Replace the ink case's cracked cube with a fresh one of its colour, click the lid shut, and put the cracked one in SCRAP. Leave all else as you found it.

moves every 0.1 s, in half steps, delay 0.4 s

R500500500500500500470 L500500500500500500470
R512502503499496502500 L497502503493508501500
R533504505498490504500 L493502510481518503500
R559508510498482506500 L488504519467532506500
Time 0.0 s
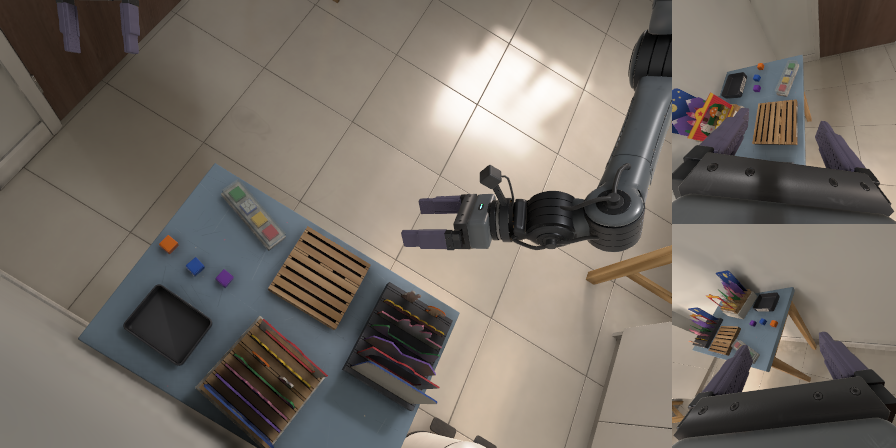C568 R436675378509554417405529508094e472624496 L570678315424563514550543575094e656619368

R582510516497474507500 L483508525453544508500
R594510518497468507500 L479510528444552509500
R599512518497468507500e512500518 L479510530441558510500
R601514517494468508500e515502515 L477508529441558512500
R603514518494466508500e512500514 L479508530442558514500
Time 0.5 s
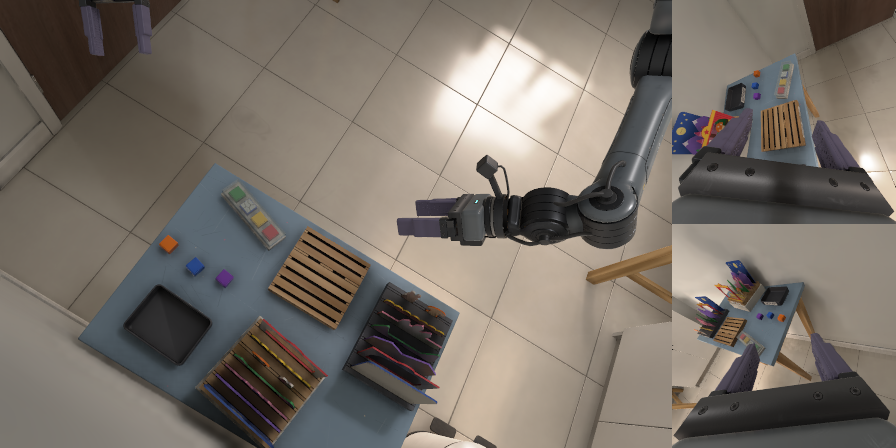C568 R450677381520553418403524492064e473624500 L566679319425564517564564542064e657618368

R600514521496466509500 L480510533442560514500
R598512520496468509500 L479508530442560514500
R600514521496468509500 L478508532442560514500
R602514522496466509500 L478508532443560517500
R600512521496466509500e509506495 L479508530443560517500
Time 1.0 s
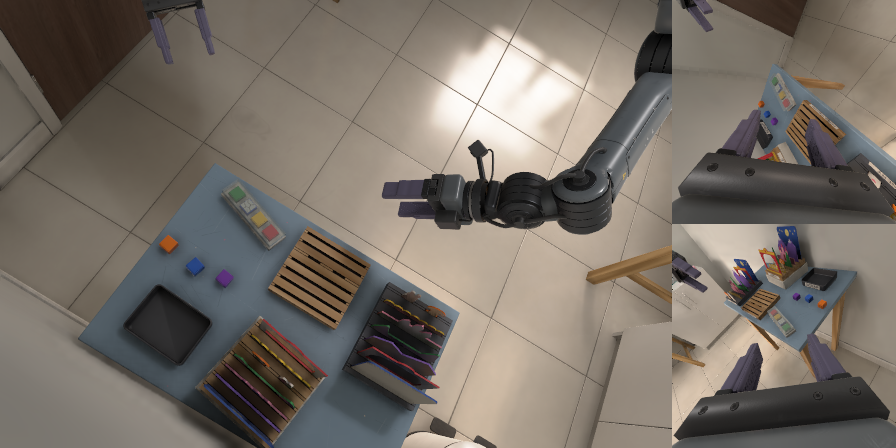C568 R478681386540553425409515461064e476624505 L560682328428566521557574464064e658617366

R596514519495468507500 L480508531443562517500
R590522514495468507500 L480508533445562518500
R574532505496470509500 L478506532446560518500
R553538499497476507500e476504464 L478506532446560520500
R532536496498482504500e456490461 L480508531446562520500
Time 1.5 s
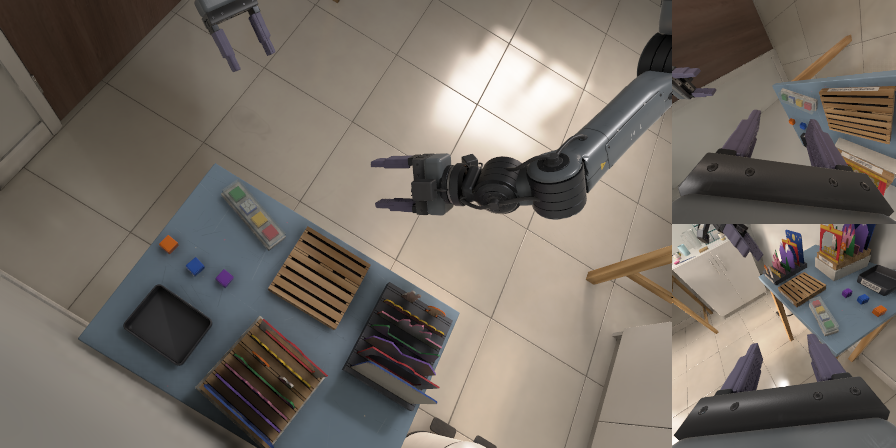C568 R506685392557554438425505435064e478625505 L554684337431568526508542410064e657615363

R510524498500490504500e462488473 L480508533446562520500
R501508498499496502500e483494488 L478506532447562523500
R502502501 L481510533447562523500
R501500503 L480508533447562523500
L481508533449562524500
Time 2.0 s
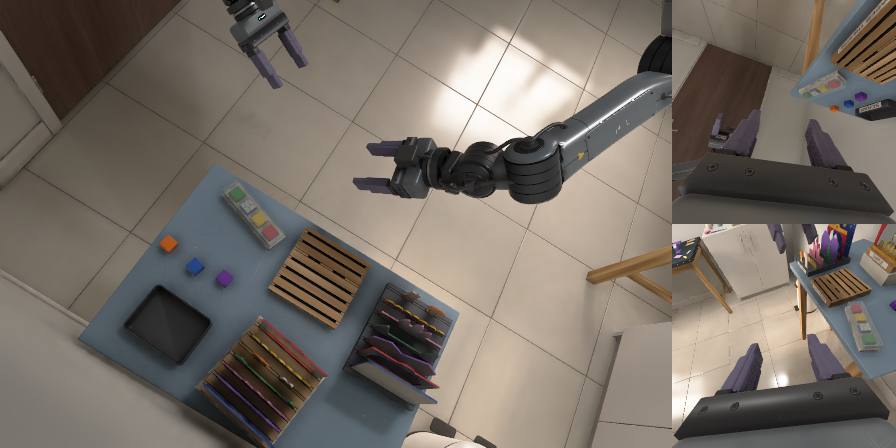C568 R516693391564556448437500423064e472624496 L549686344434569529455495411064e655613360

L480506533449562524500
L481508533448564526500
L482508532450564526500
L482506532451564527500
L480506533451562527500
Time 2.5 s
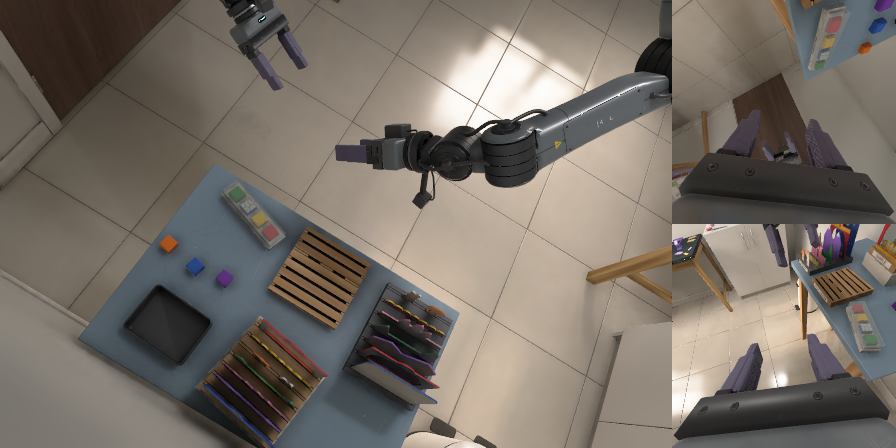C568 R517693391565556448437500422064e471624496 L544688354437571533422447466064e652612357

L481506533451562527500
L483506534451564527500
L482506532451564527500
L482508532453564530500
L483508534454564531500
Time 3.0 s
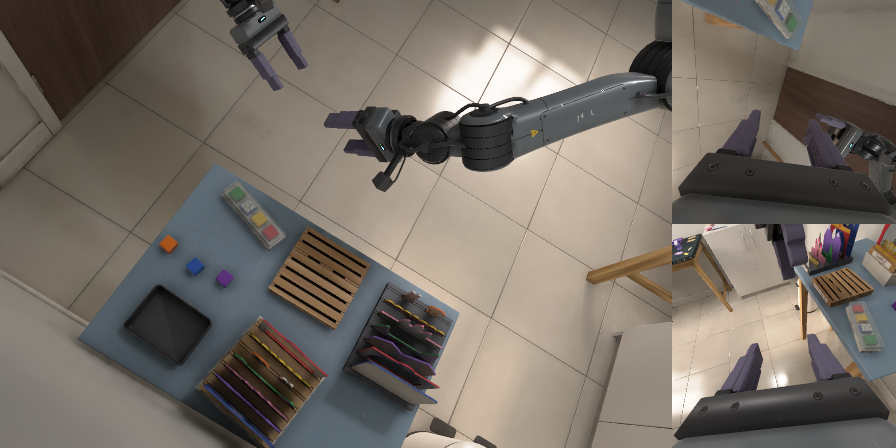C568 R517693391565556448437500422064e471624496 L538690363440571537442430541064e647611354

L483506534454564531500
L482506532454564531500
L484506532456564531500
L485506530460558528500
L486506527465552526500
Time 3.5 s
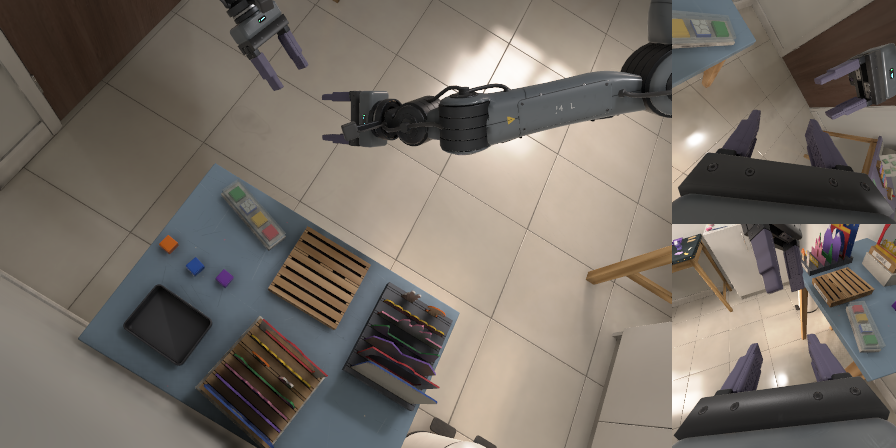C568 R517693391565556448437500422064e471624496 L533692372444572540501452588064e640610350

L491504522472542521500
L494502515478532517500
L495502511487520510500
hold
L498500499499500502500
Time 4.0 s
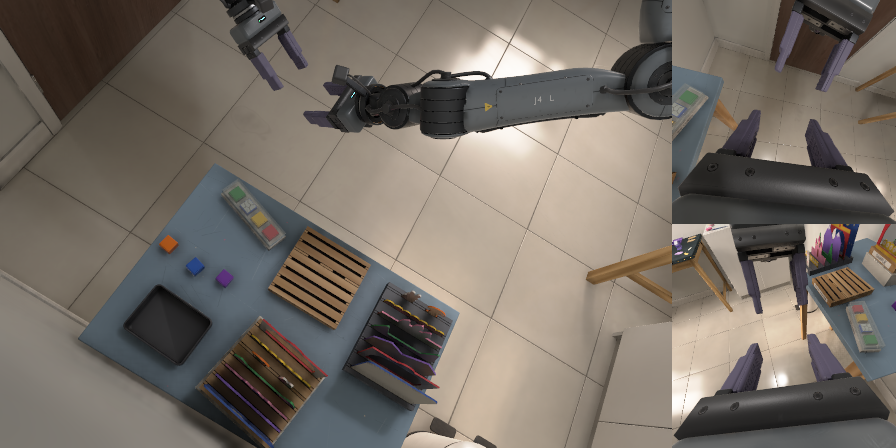C568 R517693391565556448437500422064e471624496 L529694381447573542558495581064e634609348

hold
L502500501500500500500
B504501499
B513503495
B526506490
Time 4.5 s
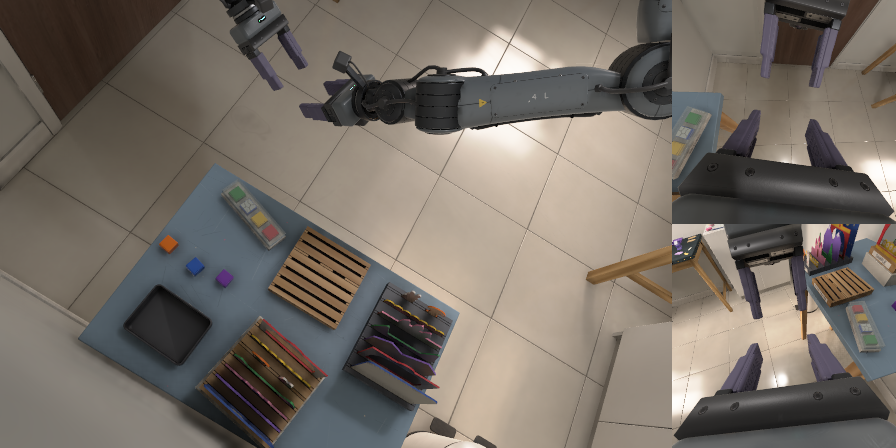C568 R517693391565556448437500422064e471624496 L529694381447573543563500578064e633608347

B539509485
B549511481
B555512479
B558513478
B559513478
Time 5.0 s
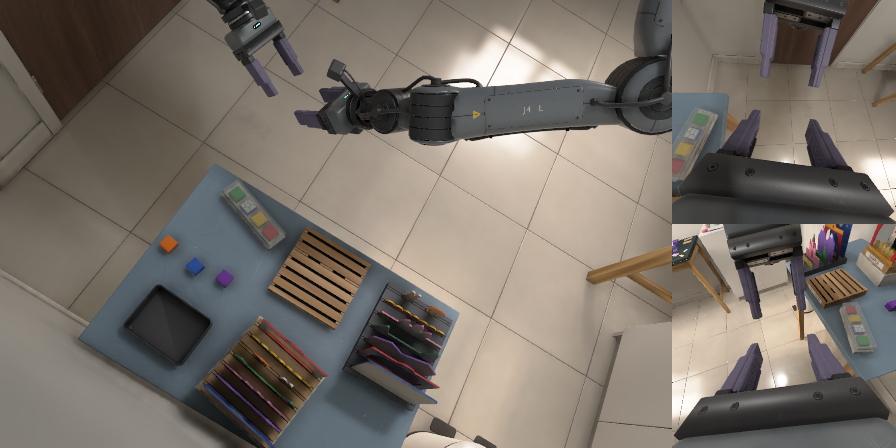C568 R511693381563556445434500425064e470624489 L523694370448573545566500576064e627608335

B556513479
B549511481
B540509484
B529507489
B517504493
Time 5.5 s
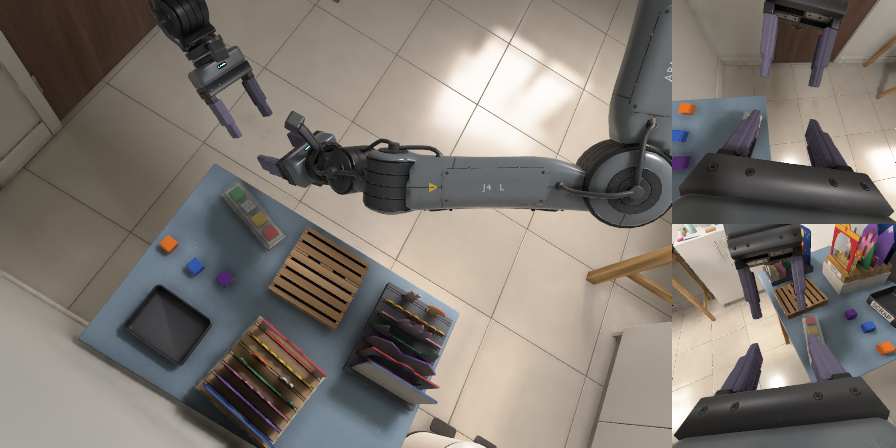C568 R496693357558556441429500430064e463624466 L508694346452573548571500570064e607608300

hold
hold
hold
hold
hold
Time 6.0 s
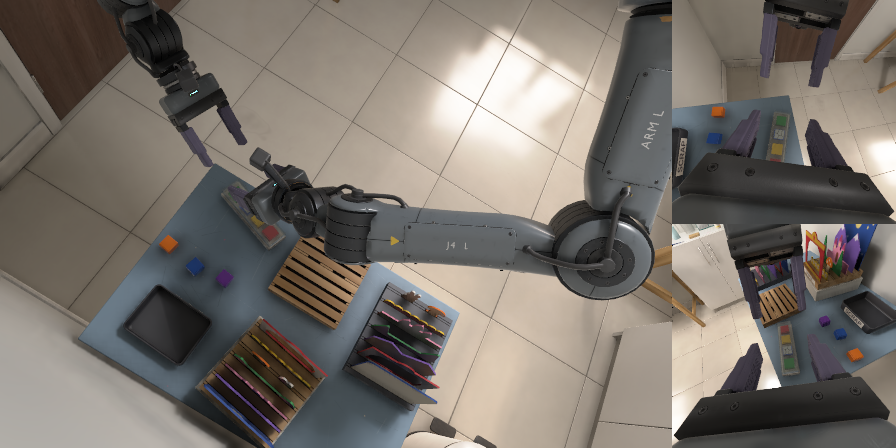C568 R489693346556556439426500432064e460624457 L499694334454573550574500567064e597608285

hold
hold
R500506500e500506500 L500506500e500506500
R500520500e500520500 L500520500e500520500
R500534500e500534500 L500536500e500534500
R500546500e501542498 L500546500e499542502
